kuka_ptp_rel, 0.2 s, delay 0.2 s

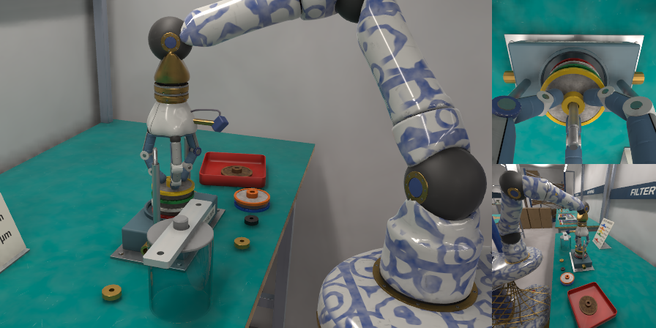R joints 71 38 66 98 -37 69 -39, 477 -192 117, 0 0 -100, 72 69 0, 27, tips 0 -22 145, 18 10 145, -18 10 145. Torso joints 421. Base. Camera 393 639 475, -6 -93 -36, -100 4 5

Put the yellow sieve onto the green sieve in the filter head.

PTP_REL {A1 0.72, A2 -0.67, A3 1.66, A4 -1.44, A5 0.71, A6 2.29, A7 -0.47}
GRIP(41.7)
SET_thumb({thumb_x 0.0, thumb_y -1.2, thumb_z 0.0})
SET_index({index_x 1.6, index_y 1.2, index_z 0.5})
